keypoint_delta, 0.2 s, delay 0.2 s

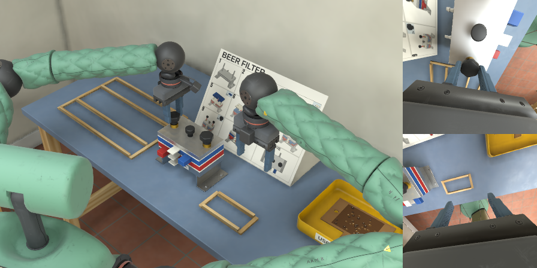R 122 892 999, 0 100 0, 72 0 -70, 80. L -101 970 1291, 0 100 0, -68 1 -73, 40. Camera 1145, -1 63 78, 100 1 0

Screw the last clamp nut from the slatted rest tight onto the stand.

R500500500 L500500500493501546509501453
